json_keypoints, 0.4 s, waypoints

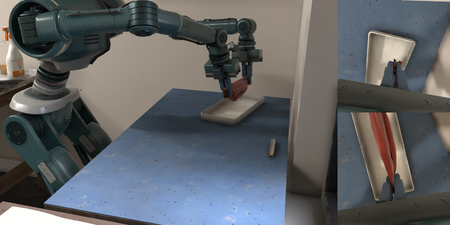R 552 120 93, 19 26 -95, 96 -25 13, 6. L 596 322 91, 10 -16 -98, 97 -21 13, 6. Base. Camera 760 -1237 475, -28 91 -32, 95 30 1
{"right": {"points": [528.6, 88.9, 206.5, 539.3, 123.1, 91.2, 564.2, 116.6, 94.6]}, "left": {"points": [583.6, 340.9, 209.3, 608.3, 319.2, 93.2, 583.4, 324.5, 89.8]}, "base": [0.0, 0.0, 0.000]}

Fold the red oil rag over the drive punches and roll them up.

{"right": {"points": [528.4, 87.6, 208.0, 540.0, 121.3, 92.8, 563.4, 115.2, 95.9]}, "left": {"points": [583.5, 341.3, 210.6, 608.1, 320.0, 94.4, 584.2, 325.0, 91.0]}, "base": [0.2, -0.2, 0.000]}
